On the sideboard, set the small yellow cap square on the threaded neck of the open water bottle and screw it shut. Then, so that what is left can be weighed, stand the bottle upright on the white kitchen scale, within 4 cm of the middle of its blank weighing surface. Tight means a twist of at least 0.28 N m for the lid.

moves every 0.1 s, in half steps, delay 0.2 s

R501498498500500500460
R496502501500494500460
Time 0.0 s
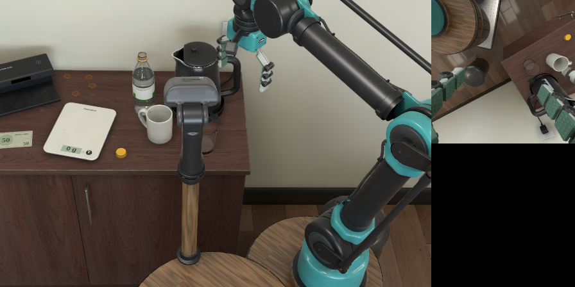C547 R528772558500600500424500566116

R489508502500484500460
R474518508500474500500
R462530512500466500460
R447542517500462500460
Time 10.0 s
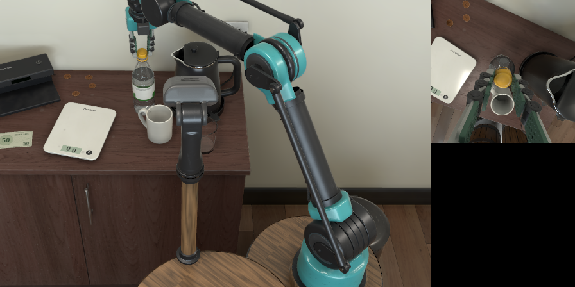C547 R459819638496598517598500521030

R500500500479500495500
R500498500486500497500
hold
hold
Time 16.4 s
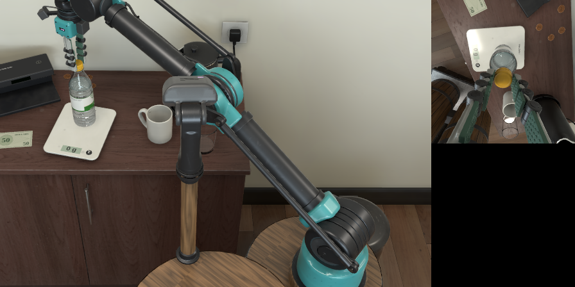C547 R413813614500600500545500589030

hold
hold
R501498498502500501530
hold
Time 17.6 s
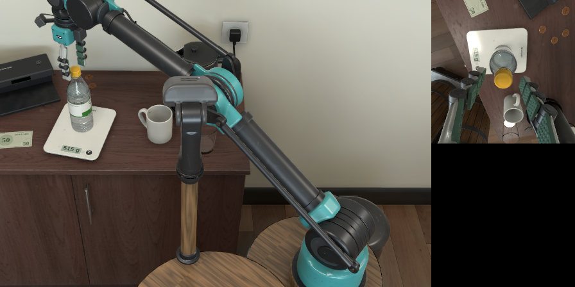C547 R413817613500600500544500590060

R501472498
R501462498
R501472496
hold
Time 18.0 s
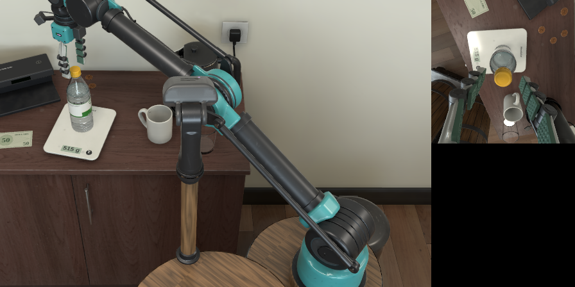C547 R412813613500600500544500590060

R503498497
hold
hold
hold
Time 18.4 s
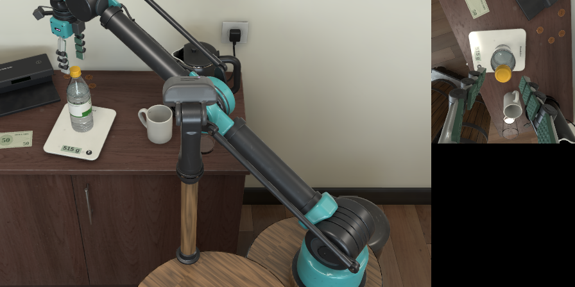C547 R412811613500600500544500590060

hold
R508488494
R520480486
R537466475497502501500
R547452468
R550448467500500500500
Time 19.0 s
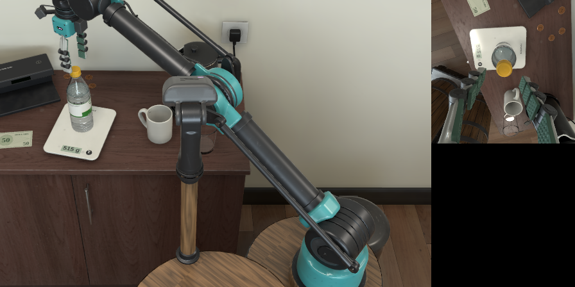C547 R416807611500600500545501590060

R547450468
R536460477
R524474485
R512488491
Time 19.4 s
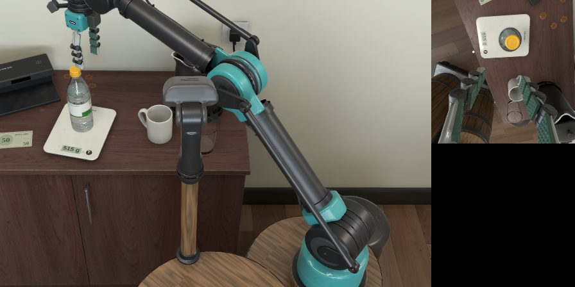C547 R426797604500600500545501590060

hold
hold
hold
hold
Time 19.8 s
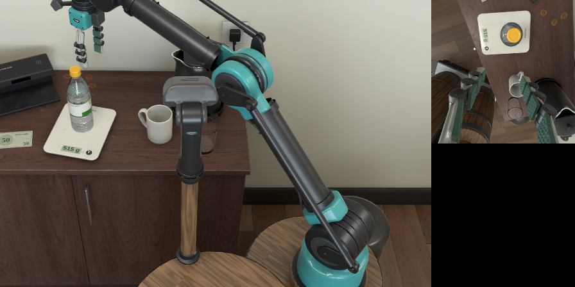C547 R427796604500600499545501590060

hold
hold
hold
hold
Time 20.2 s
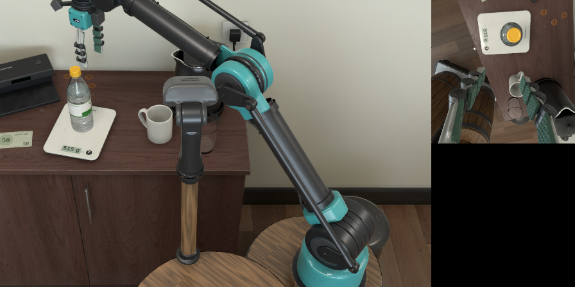C547 R427796604500600499545501590060

hold
hold
hold
hold
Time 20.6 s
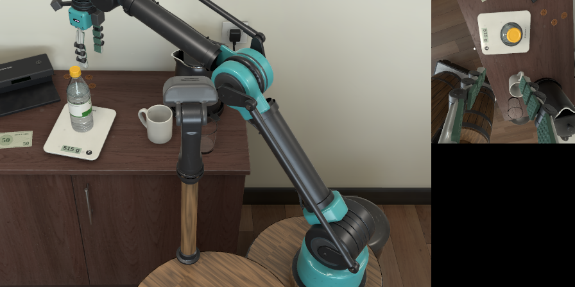C547 R427796604500600499545501590060

done
